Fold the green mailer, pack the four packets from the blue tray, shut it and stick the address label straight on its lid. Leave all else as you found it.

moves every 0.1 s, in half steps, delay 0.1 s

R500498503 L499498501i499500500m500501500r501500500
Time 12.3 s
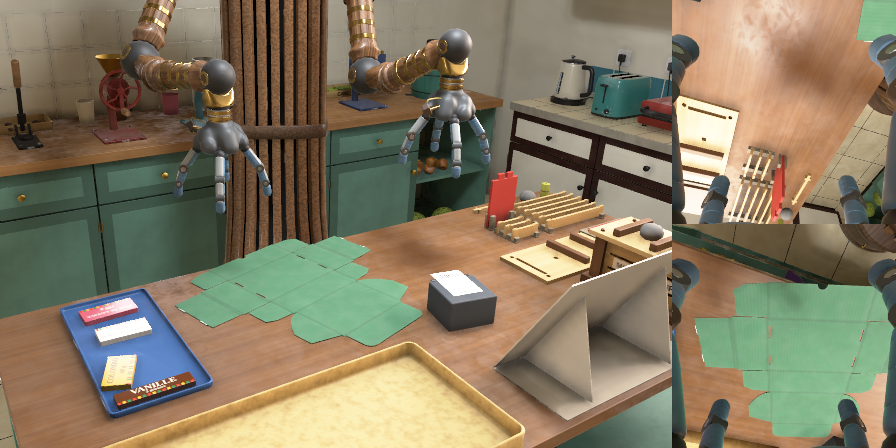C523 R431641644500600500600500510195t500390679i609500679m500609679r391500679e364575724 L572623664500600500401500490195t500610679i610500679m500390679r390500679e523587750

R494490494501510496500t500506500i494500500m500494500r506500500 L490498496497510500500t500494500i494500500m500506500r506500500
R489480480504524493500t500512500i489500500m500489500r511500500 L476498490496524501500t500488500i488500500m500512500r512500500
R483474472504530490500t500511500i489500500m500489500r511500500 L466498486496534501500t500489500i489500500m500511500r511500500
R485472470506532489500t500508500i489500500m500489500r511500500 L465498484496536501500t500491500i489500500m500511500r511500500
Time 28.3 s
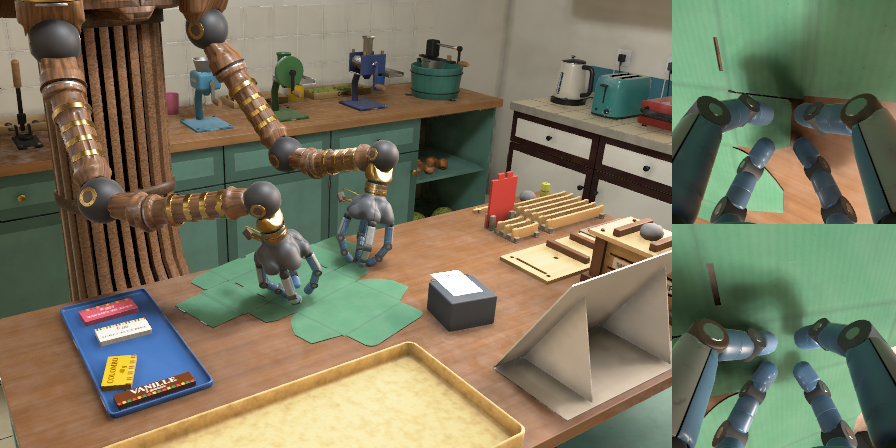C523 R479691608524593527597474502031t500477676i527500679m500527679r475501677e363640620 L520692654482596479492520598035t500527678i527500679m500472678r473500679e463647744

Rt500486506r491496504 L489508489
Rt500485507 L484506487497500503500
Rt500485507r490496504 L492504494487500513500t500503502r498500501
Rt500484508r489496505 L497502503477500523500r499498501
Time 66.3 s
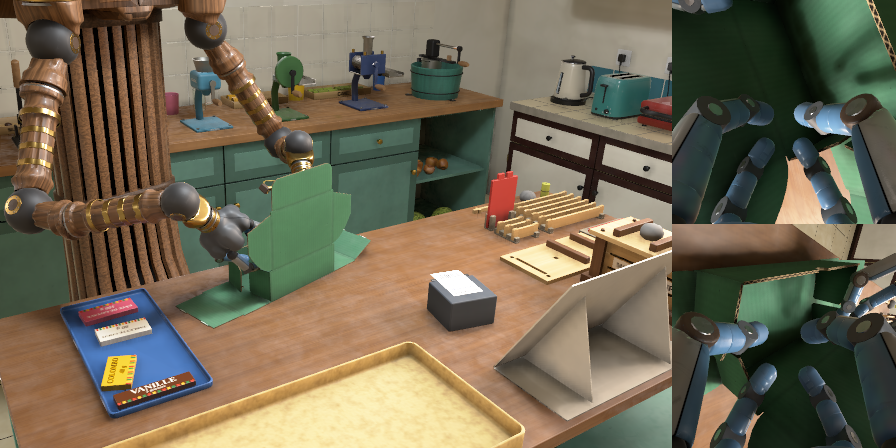C523 R453672620549567555585448489051t500466678i536500679m500536679r475502675e323646614 L486671648516563424421554528036t500528679i528500679m500472679r472500679e455654800

R506524506r483497506
R506524506t500495502r481496506 L507528499500498506500
Rt500494503r478495507
Rt500493503r476494507 L507528501500500506500r455517507
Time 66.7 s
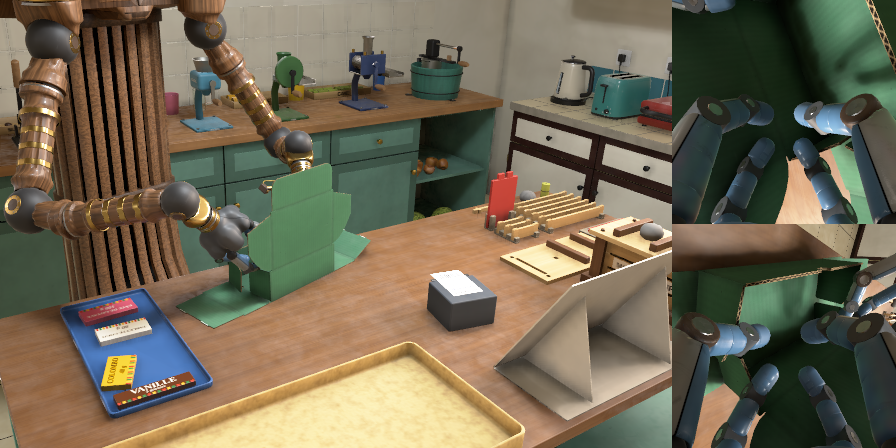C523 R453673620549568554585448489049t500468677i536500679m500536679r475503675e323646614 L486671647516562424420554527036t500528679i528500679m500472679r471500679e455654799

Rt500492503r474493508
Rt500492503r473492508 Lr456517507
R507524507t500491503r471492508 L507526499t500505500i505500500m500496500r451517505
R508524509t500491503r469492508 L507522499t500510500i510500500m500491500r445517503
R511524511t500491503r467491508 L507518499r446516502
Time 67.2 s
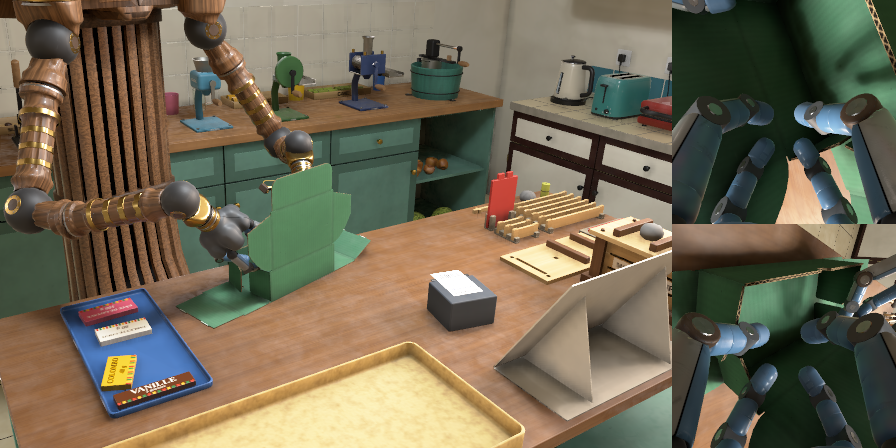C523 R453673621549569554585448490050t500466678i536500679m500536679r473502676e323646614 L486671648516562423420554527038t500529679i528500679m500471679r471500679e455654800

R513522513t500491503r466492508 L507514499r450516502
Rr464492507 L508510500m501496500
Rr464494507 L508506503m501496500
R508526511r462494507 L510502504m501496500r460514502
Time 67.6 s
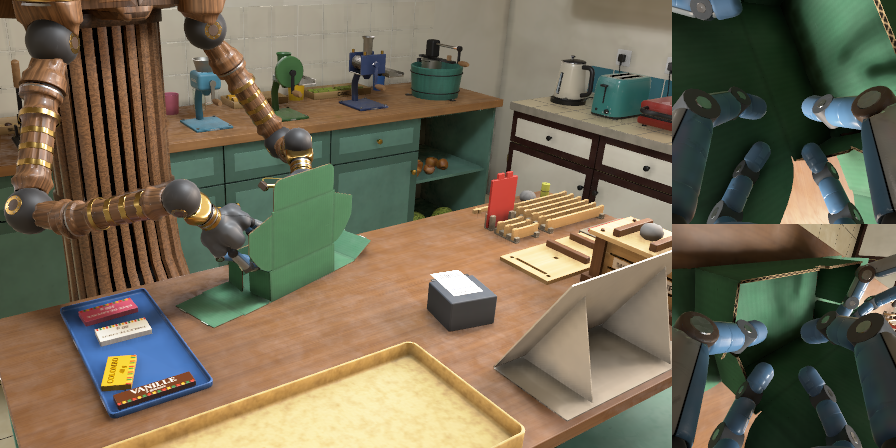C523 R454672621549569554585448490053t500464679i536500679m500536679r472499677e323646614 L486669647515562423420554528053t500538679i537500679m499465679r459502679e456654799

Rr461495507 L510496504r464512502
Rr460495507 L508490503m500496501r469510502e511492500
Rt500494501r459496507 L508484503r475506502e516490499
Rr458496507 L516478516501504501500r482503502
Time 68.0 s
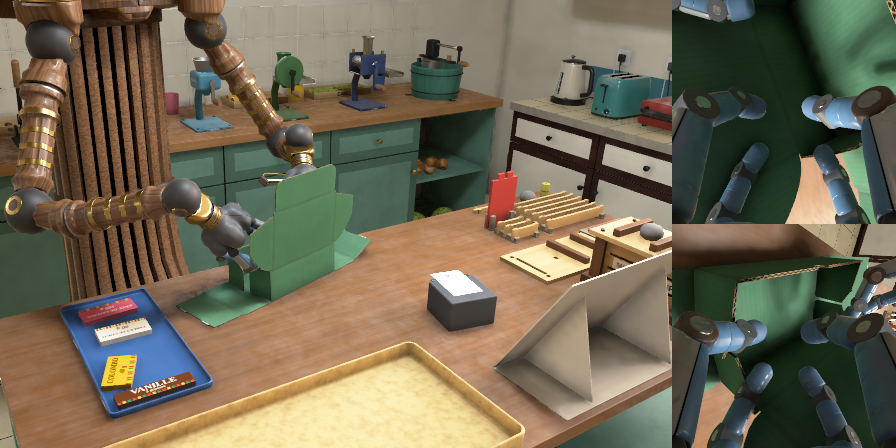C523 R454672621549569553585448490054t500463680i536500679m500536679r471498677e323646614 L486665646514562423420553527056t500538679i537500679m500462678r444511682e458653798

Rt500495501r456496507 L531478543503518500500r491498501
Rr455495507 L539484560501532499500r505496500
Rr455495507 L542496565501536499500r522492498
Rr455495507 L539510562501538499500m500501500r528490496
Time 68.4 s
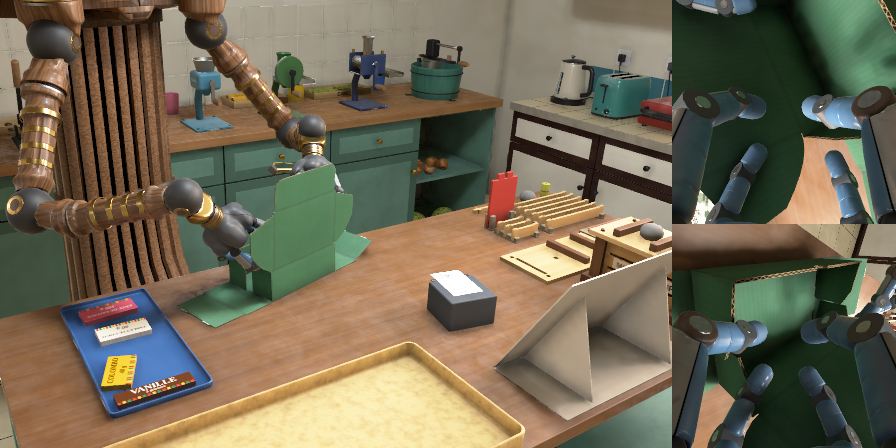C523 R455672622549569553585448490053t500464679i536500679m500536679r469500677e324646614 L492661656503563422425553540058t500538679i537500679m500460679r434510683e469641811

Rr455494507 L537518559500538500500m500502500r524492496
Rt500494502r454494506 L537524559500536500500
Rr453494506 L537528559501536499500
L537528557501538499500
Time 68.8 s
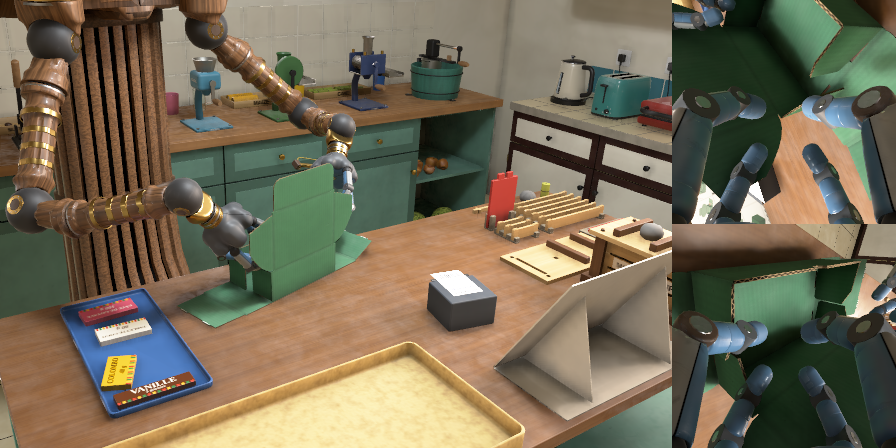C523 R455672622549569554585447490052t500464679i536500679m500536679r468501678e323646614 L499665669483563424439554558056t500538679i537500679m500462679r461501679e475630820

Rr452493506 L542526554503538500500
L547524552503538500500
Rr451493506 L548522551501538499500
L549524550501536499500e535472476
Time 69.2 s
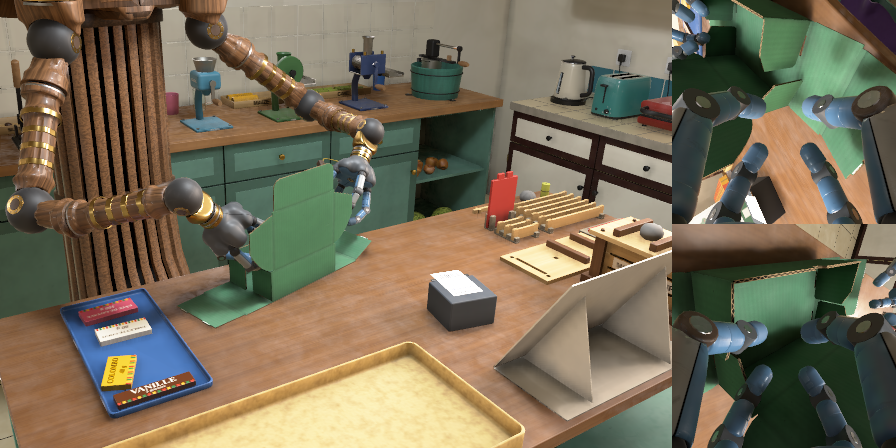C523 R455672622549569554585447490052t500464679i536500679m500536679r468501678e323646614 L506670680466564431456554572056t500538679i537500679m500462679r462500679e479626820

Rt500494503 L548532548501534499500e537472472
Rr450493506 L541544541501528499500e527484470
L524554524e510502476
Rt500494502r450492505 L508556509e497514483
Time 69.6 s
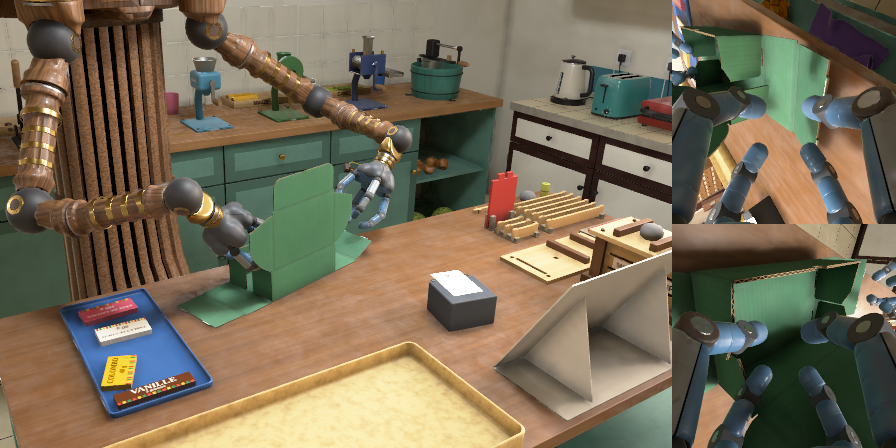C523 R455672622549569553585448490052t500464679i536500679m500536679r467501678e323646614 L515677692450564441475555580056t500538679i537500679m500462679r462500679e486622814

L501546501e494514489
Rr449492505 L500530500501500499500
Rt500494501 L499514499
Rr450492505
